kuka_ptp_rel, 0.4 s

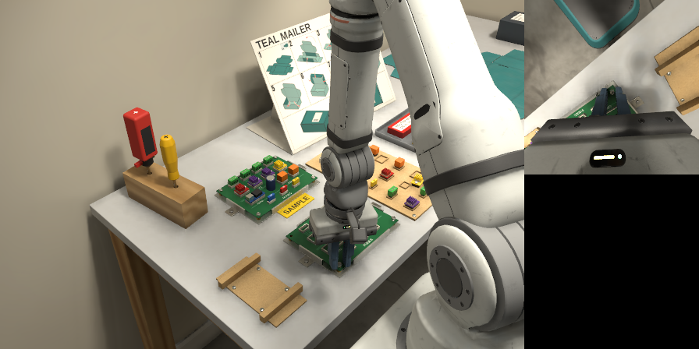R joints 25 40 140 -6 0 13, 353 -137 25, 0 0 -100, 53 85 0, 15. Torso joints 571. Base. Camera -37 409 715, 59 -55 -59, -70 -71 -4

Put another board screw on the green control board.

PTP_REL {A1 -0.04, A2 -1.03, A3 0.32, A4 0.37, A5 0.69, A6 -0.33}
